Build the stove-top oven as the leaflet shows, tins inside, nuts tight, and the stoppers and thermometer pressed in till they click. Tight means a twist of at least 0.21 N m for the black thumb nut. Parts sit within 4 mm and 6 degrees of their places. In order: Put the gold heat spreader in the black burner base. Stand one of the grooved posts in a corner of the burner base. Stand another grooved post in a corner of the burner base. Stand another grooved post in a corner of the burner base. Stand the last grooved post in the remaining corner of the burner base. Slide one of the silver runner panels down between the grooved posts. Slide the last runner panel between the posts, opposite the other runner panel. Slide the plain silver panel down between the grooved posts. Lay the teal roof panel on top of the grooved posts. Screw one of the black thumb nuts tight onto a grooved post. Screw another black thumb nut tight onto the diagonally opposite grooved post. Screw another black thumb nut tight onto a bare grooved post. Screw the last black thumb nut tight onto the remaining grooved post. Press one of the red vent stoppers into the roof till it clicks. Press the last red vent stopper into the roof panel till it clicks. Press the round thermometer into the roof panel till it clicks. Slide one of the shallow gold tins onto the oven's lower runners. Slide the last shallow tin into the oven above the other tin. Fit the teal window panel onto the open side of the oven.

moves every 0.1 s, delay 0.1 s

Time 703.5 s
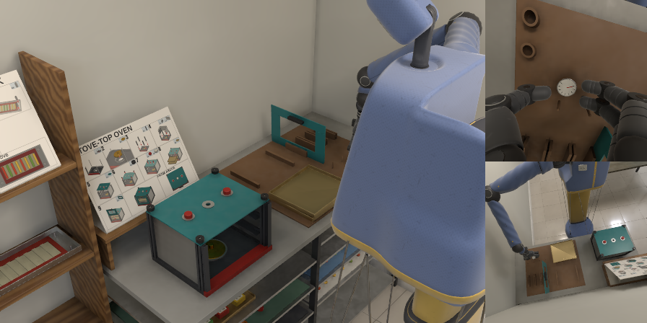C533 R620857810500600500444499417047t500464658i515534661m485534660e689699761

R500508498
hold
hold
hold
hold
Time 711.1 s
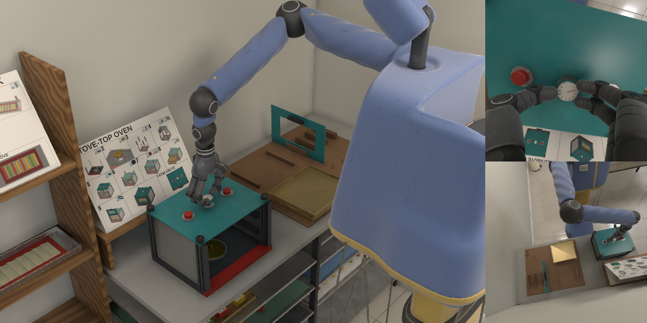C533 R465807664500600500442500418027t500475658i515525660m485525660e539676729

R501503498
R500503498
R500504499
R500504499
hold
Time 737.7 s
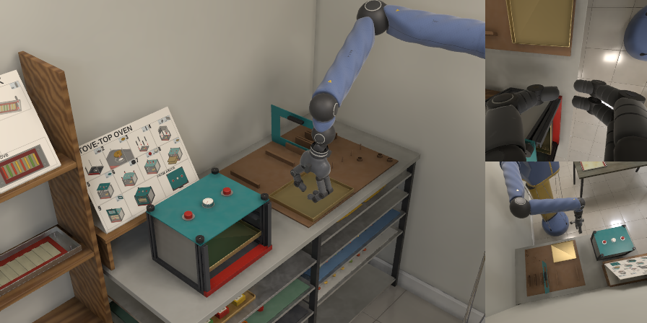C533 R553819687486598512572518433021t500477659i515521660m485521660e611686758

R542513554
R539513552e548515548
R537514548e547515543
R535523545e543515535
R532535541
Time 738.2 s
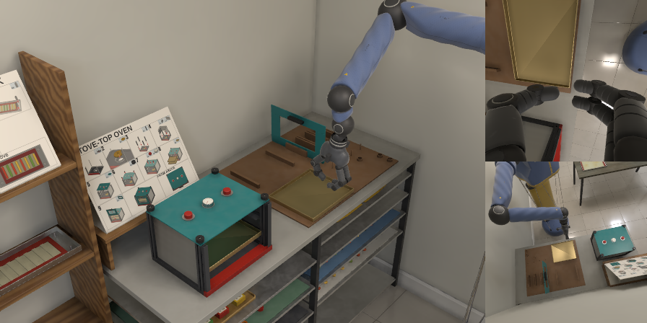C533 R572827715487598512572518433021t500477659i515521660m485521660e634691783

R525546532
R517552520
R509545509e505525501
R504533502500500500500
R500517499
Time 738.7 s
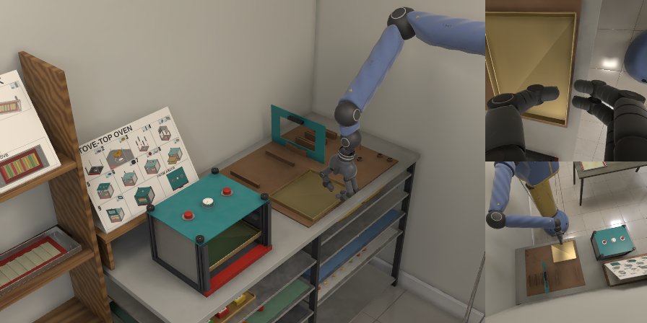C533 R582851727487598512572517433021t500477659i515521660m485521660e645704791

R501507499
hold
hold
hold
hold
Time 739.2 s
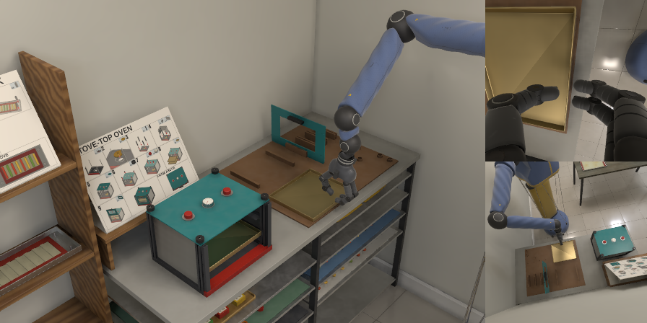C533 R582854727487598512572517433021t500477659i515521660m485521660e645706790

hold
hold
R501498498
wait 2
R499506498500501500500
R499513498
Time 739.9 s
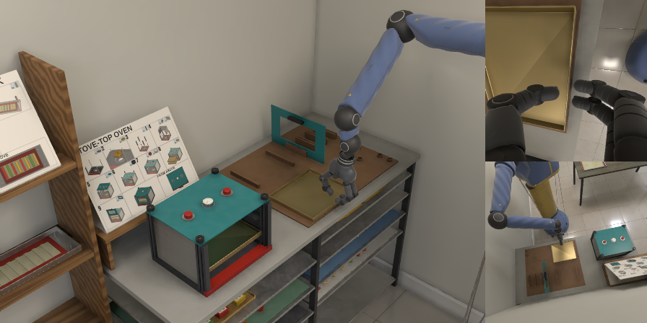C533 R582854727487598512572517433021t500477659i515521660m485521660e645706790

R500516498
R500514498500500500500
R500513498
R501512498
R501507499
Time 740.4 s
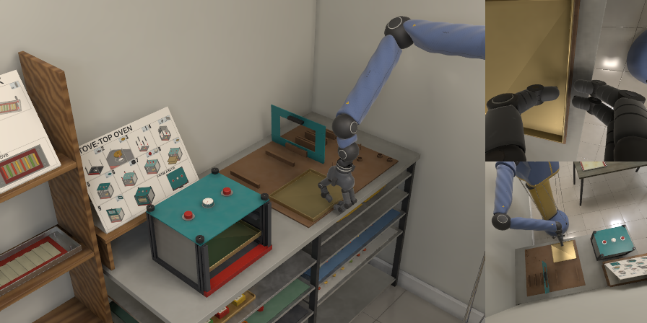C533 R581863727488599512571517432021t500477659i515521660m485521660e643711788

hold
hold
hold
Rt500507500i500495500m500495500
hold
R501499499i500495500m500495500
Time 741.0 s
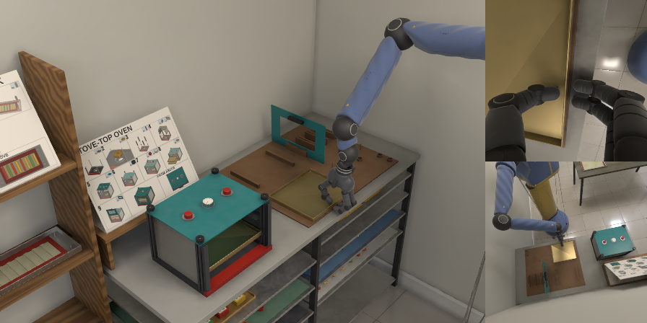C533 R581864727488599512571517432016t500480659i515519660m485519660e643713788

Rt500503500i500495500m500495500
Rt500502500i500495500m500495500
Rt500503500i500495500m500495500
Rt500503500i500495500m500495500
Rt500504500i500495500m500495500
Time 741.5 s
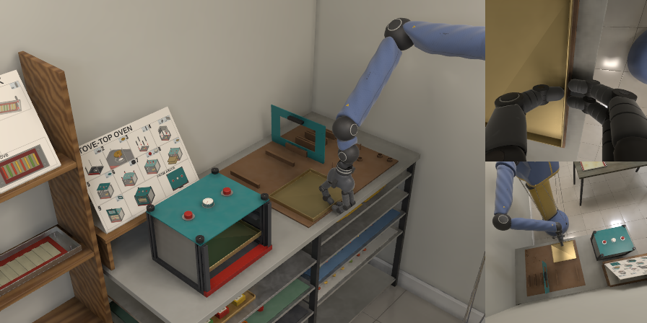C533 R581864727488599512571517432004t500486659i515512660m485512660e643713788

Rt500500499i500499500m500501500
Rt500506496i500495497m500496497
Rt500513491i500490493m500490493
Rt500517487i500486490m500486491
Rt500516489i500486491
Rt500517489i500485491m500485492
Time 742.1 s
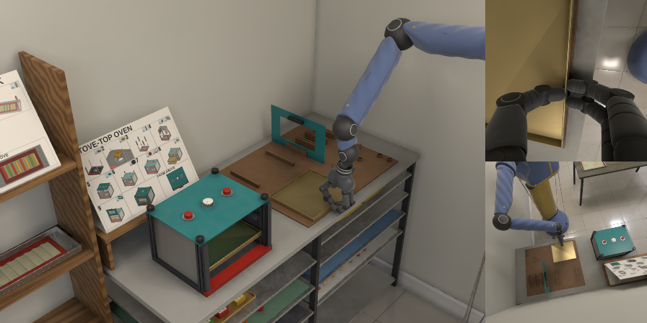C533 R581864727488599512571517432000t500488658i515510660m485510659e643713788

hold
hold
hold
R501493499
R501488499
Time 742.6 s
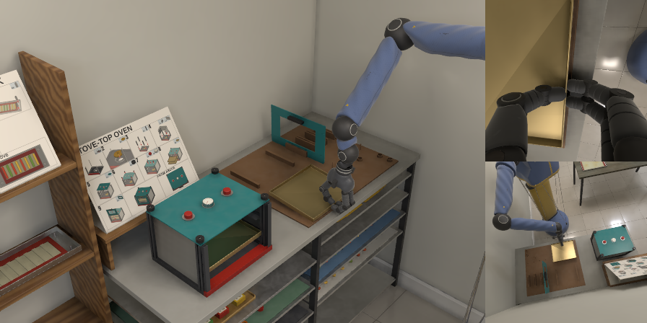C533 R581864727488599511572516432000t500489657i515509660m485509659e643713788

R500485499e499491501
R500486498
R501490498
hold
hold
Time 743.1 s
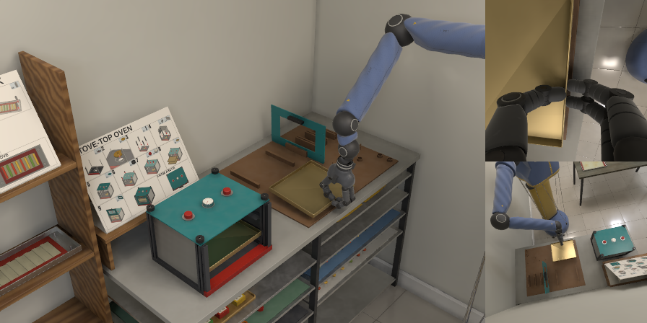C533 R581859727488599511571516432000t500489657i515509660m485509659e643709789

hold
hold
R500492499
R500486499
R501479498
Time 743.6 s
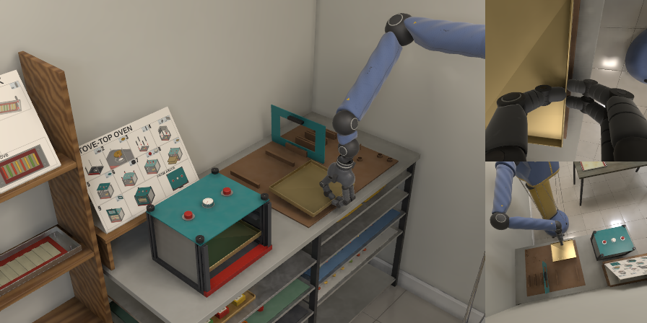C533 R581858727488599511572516432000t500489657i515509660m485509659e643709789

R502475495
R504474481
R506476465e485492491
R510480450e474495482
R511481442e468498476
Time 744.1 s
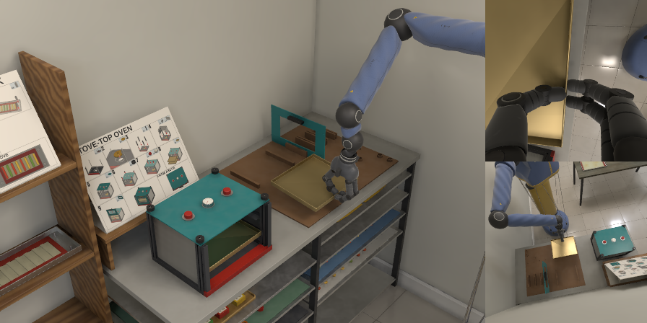C533 R583846717488599511571516432000t500489657i515509660m485509659e642704788

R512482439500500500500e467500473
R512481439e466500470
R512481440e464498467
R510481439500500499500e463498464
R507482438t500515491i500485491m500485491e462499459
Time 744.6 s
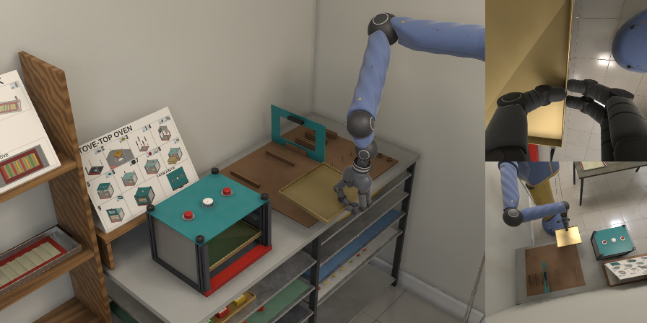C533 R589837687488599510571516432000t500489657i515509660m485509659e624703773

R502484438e462500455
R494486438500500500500e463498452
R487487439e465497450
R480489441e469500451
R472491444e471495449
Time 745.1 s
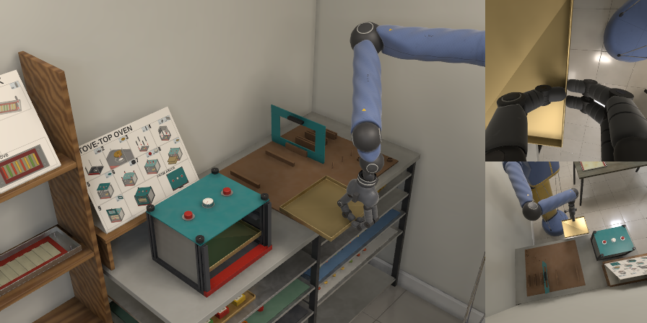C533 R587830655489599509572514432000t500489658i515509660m485509659e605702748

R466495448e471480445
R460496451500499501500e476483448
R457496453e481491451
R457498455
R455498456
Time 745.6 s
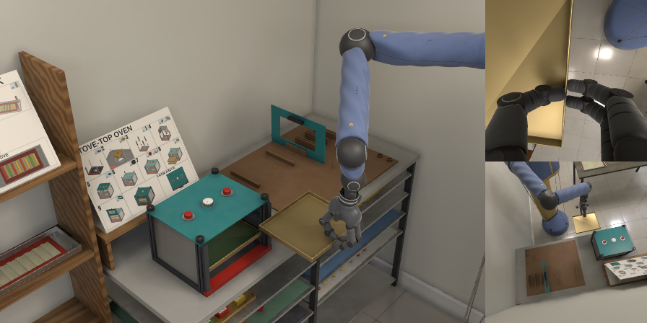C533 R567829629490599509572514432000t500489658i515509660m485509659e591696719

R455498456
R456498456
R458498456e491504449
R462498461e494504454
R467498467e496504460
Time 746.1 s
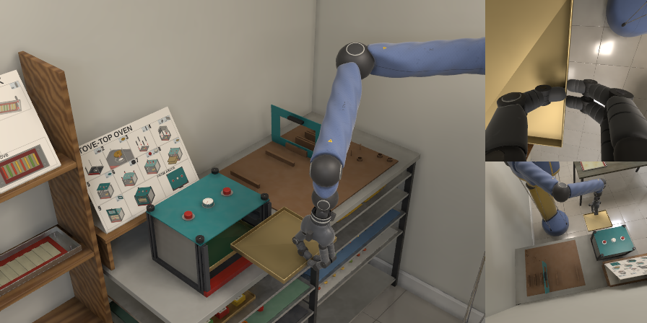C533 R545829606490599509572513432000t500489658i515509660m485509659e586699694

R476498476e498503470
R483499484e499502478
R491497492
hold
hold
